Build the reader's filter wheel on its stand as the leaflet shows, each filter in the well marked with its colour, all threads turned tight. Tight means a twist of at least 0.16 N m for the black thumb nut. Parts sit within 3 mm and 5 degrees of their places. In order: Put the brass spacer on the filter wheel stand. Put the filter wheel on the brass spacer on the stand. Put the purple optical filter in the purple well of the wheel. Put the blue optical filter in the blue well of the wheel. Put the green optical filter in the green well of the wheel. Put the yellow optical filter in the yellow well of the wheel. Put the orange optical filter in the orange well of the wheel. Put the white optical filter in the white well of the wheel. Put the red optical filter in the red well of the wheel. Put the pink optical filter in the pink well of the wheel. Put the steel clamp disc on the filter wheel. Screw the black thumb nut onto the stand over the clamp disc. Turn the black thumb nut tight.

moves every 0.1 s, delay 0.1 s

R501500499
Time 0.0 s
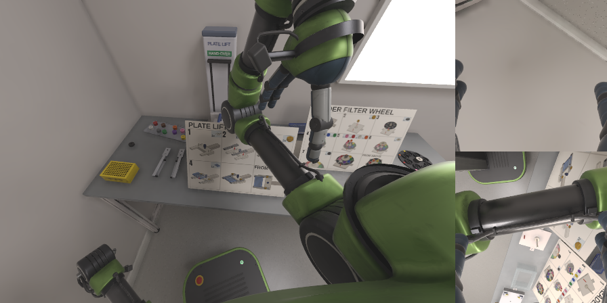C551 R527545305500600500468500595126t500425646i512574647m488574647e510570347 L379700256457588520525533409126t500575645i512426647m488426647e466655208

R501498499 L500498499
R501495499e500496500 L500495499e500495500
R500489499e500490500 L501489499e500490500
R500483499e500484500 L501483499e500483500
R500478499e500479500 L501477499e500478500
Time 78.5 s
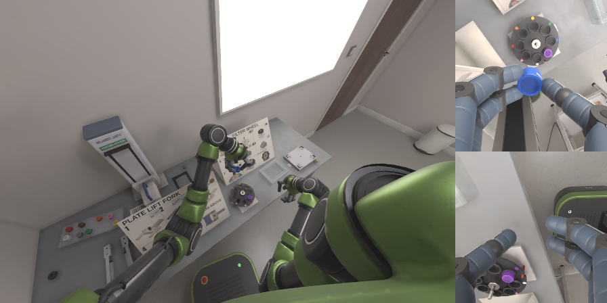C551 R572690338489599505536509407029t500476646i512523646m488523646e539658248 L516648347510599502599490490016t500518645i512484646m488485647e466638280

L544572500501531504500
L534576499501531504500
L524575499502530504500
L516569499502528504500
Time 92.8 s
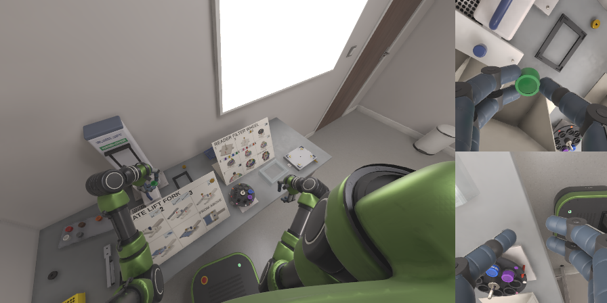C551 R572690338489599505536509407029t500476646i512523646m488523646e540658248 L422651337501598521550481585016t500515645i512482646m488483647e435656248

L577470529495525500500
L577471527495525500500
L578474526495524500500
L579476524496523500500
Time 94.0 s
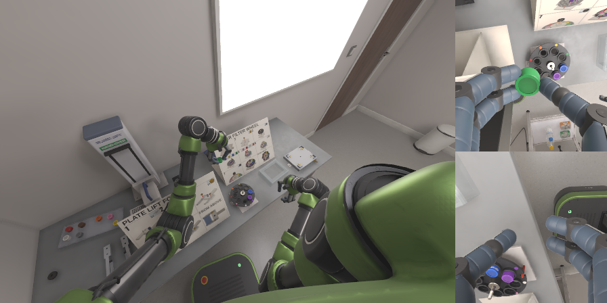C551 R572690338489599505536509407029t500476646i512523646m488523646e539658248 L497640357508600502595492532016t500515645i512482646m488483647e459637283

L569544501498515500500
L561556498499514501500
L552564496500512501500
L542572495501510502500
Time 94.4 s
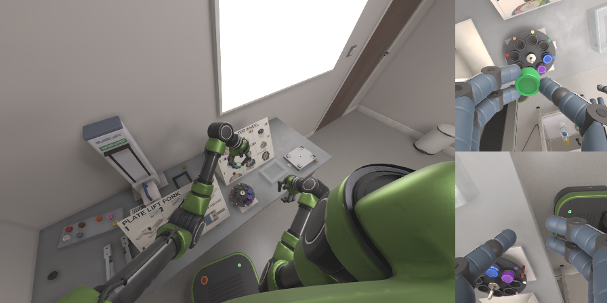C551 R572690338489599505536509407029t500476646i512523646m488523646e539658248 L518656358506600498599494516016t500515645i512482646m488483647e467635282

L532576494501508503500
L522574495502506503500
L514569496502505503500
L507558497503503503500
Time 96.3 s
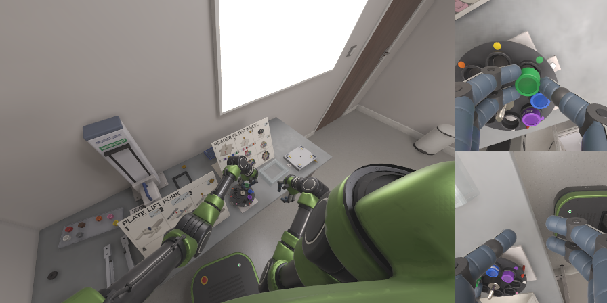C551 R572690338489599505536509407029t500476646i512523646m488523646e539658248 L528701356500600500600500506016t500516645i512482646m488483647e471637278

hold
L499499499
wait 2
L499503499500500501500
L499507498500500502500
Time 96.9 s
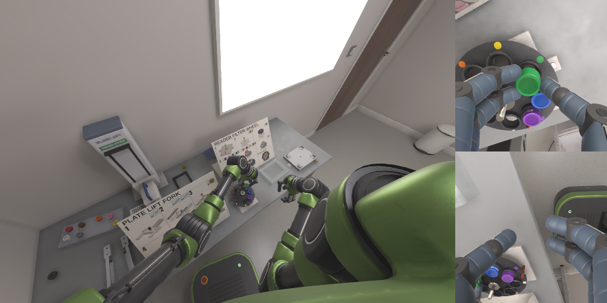C551 R572690338489599505536509407029t500476646i512523646m488523646e539658248 L528701356500600500600500506016t500516646i512482646m488484646e471637278

L499508498
L500508498
L500507498
L499508498
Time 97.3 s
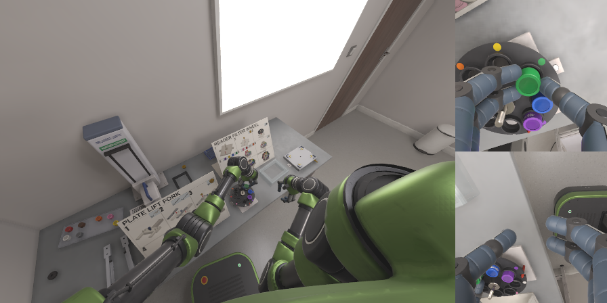C551 R572690338489599505536509407029t500476646i512523646m488523646e539658248 L528703356498600500600502506016t500516646i512482646m488484646e471637279

hold
L499503499
hold
hold
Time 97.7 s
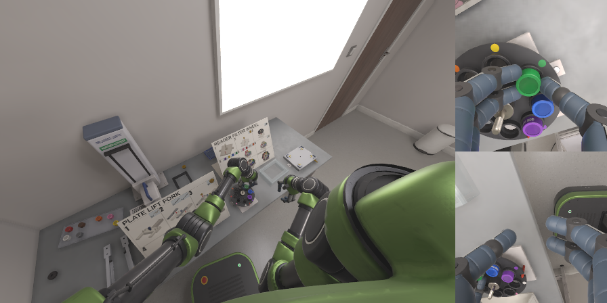C551 R572690338489599505536509407029t500476646i512523646m488523646e539658248 L528705356498600500600502506016t500516646i512482646m488484646e472636279

hold
Lt500496499i500503499m500503499
Lt500499500i500500501m500500501
Lt500501500i500498500m500498500
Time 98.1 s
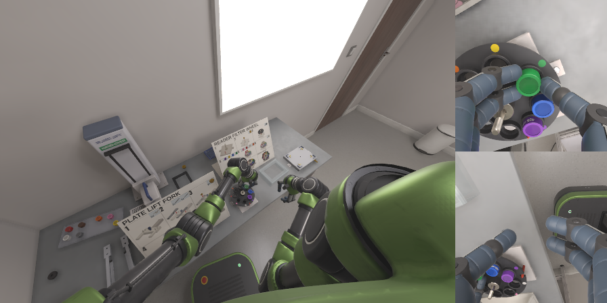C551 R572690338489599505536509407029t500476646i512523646m488523646e539658248 L528705356498600500600502506017t500517646i512482646m488484646e472636279

Lt500503500i500497500m500497500
Lt500504499i500496499m500495500
Li500496500
Li500499500m500495501
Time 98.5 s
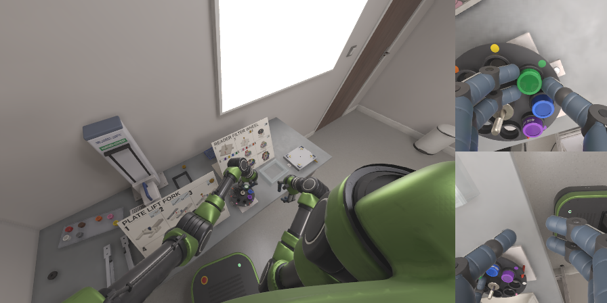C551 R572690338489599505536509407029t500476646i512523646m488523646e539658248 L528705356498600500600502506023t500520646i512479646m488481646e472636279

Lt500501500m500499500
hold
Li500498500m500501500
hold
Li500498501
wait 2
L499485498t500504500i500495501m500497500
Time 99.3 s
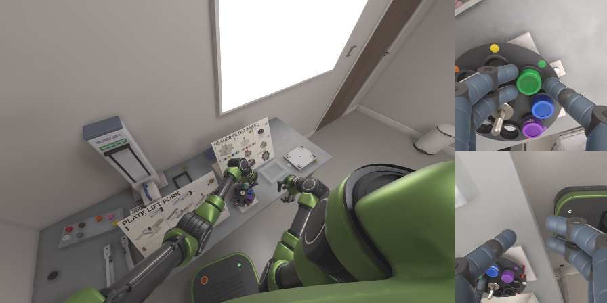C551 R572690338489599505536509407029t500476646i512523646m488523646e539658248 L528705356498600500600502506026t500522646i512479646m488480646e471636279

L499470498500499500500i500494501
L499449499501495500500
L498436498502489499500t500501500i500501500
L495424497503483499500
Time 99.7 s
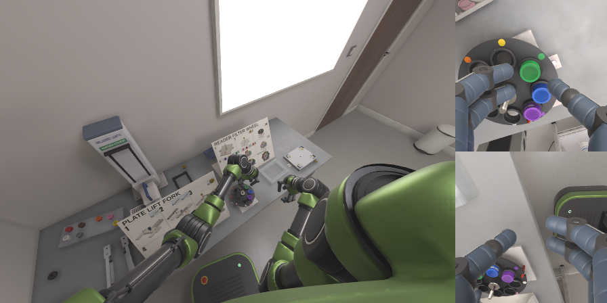C551 R572690338489599505536509407029t500476646i512523646m488523646e539658248 L528693356498600501599502510033t500526646i512474647m488477646e471638277

L490419495504479498500m500499501
L483417493504477498500
L475417492504477497500
L465422490503478497500
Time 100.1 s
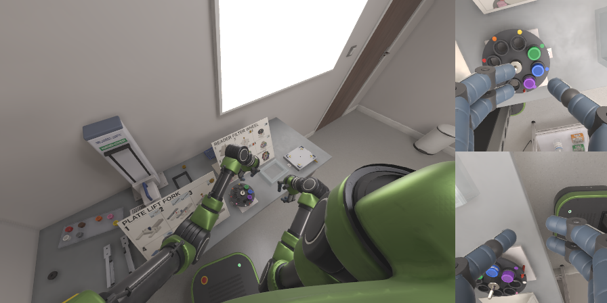C551 R572690338489599505536509407029t500476646i512523646m488523646e539658248 L524668355500600505594498533033t500526646i512476647m488476647e469641274

L455426488503480496500
L445435486502482496500
L436443484502483496500
L429454482501484497500
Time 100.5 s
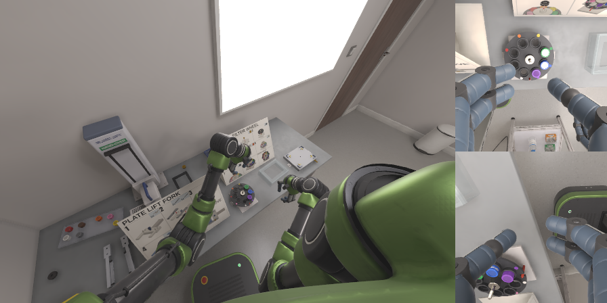C551 R572690338488599505536509407029t500476646i512523646m488523646e539658248 L508646351504600509585492552033t500526646i512476647m488476647e464643273

L423462481501485497500
L419472480501487497500
L416480480501488497500
L415488480501489497500
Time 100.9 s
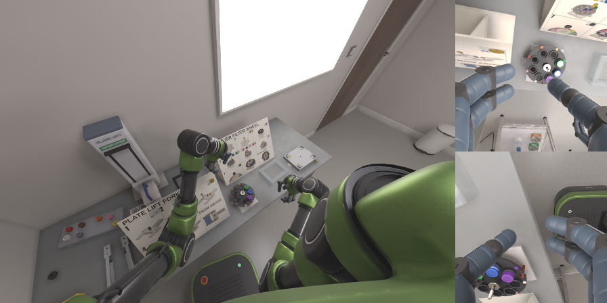C551 R572690338488599505536509407029t500476646i512523646m488523646e539658248 L484636345506599511576488564033t500526646i512476647m488476647e454646271

L414494480500489498500
L414499480500490498500
L414503480500491498500
L414508479500492498500
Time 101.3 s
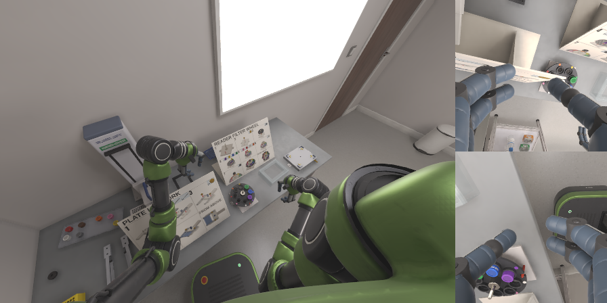C551 R572690338489599505536509407029t500476646i512523646m488523646e540658248 L458634339508599513568485572033t500526646i512476647m488476647e443649266

L415511479499492498500
L416515479499492498500
L417518478499492498500
L418521478498492499500
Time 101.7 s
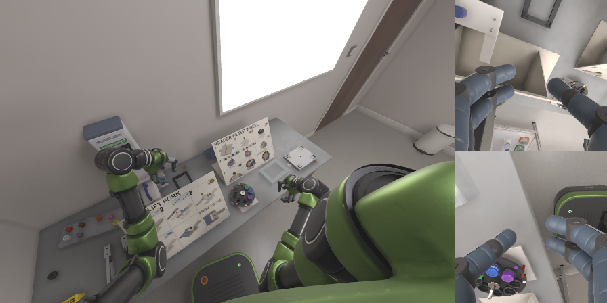C551 R572690338489599505536509407029t500476646i512523646m488523646e540658248 L431639333510599513561483578033t500526646i512476647m488476647e433652259

L419524478498492499500
L420527478498492500500
L422529477498492500500
L423533477498491500500
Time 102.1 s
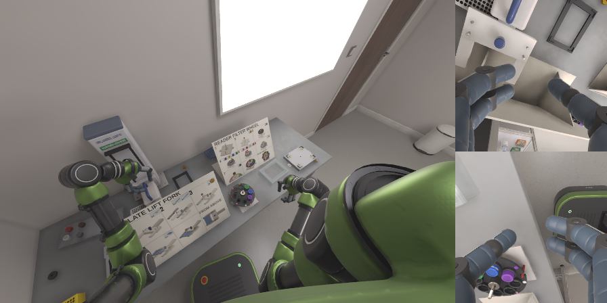C551 R572690338489599505536509407029t500476646i512523646m488523646e540658248 L406647327510599512554484583033t500526646i512476647m488476647e426653252

L425536476497491501500
L427540476497490501500
L430543476496490502500
L433548476496489502500
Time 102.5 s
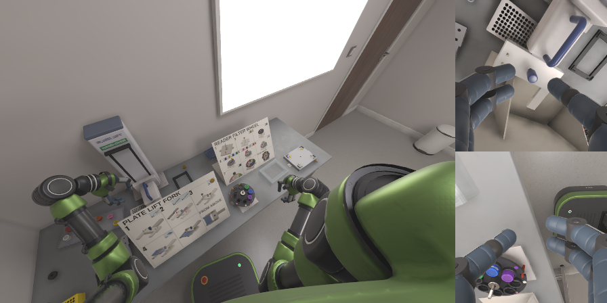C551 R572690338489599505536509407029t500476646i512523646m488523646e540658248 L383659319509599510545487588033t500526646i512476647m488476647e421653248

L436552477496488502500
L441557478495486503500
L446562479495485504500
L454567481495484505500
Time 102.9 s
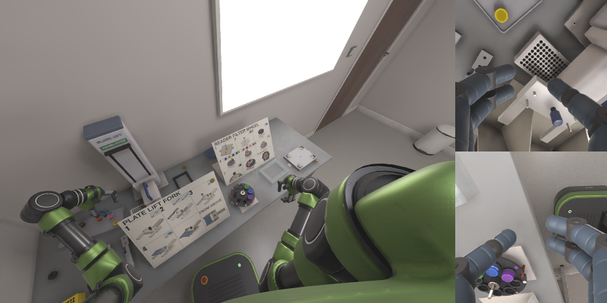C551 R572690338489599505536509407029t500476646i512523646m488523646e540658248 L363676312507600506532492594033t500526646i512476647m488476647e418653244

L462569484495484505500
L474566488495485505500
L484558492496486505500
L493540496
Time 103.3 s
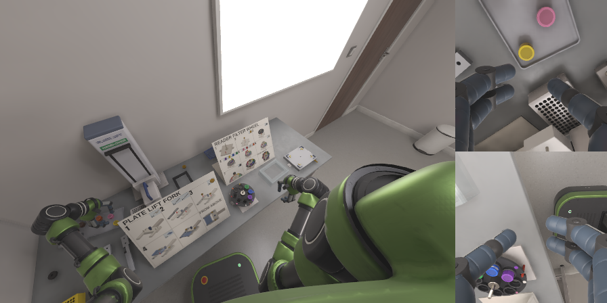C551 R572690338489599505536509407029t500476646i512523646m488523646e540658248 L352697308502600502516498599033t500526646i512476647m488476647e419654242

hold
L500507500500498502500
hold
hold
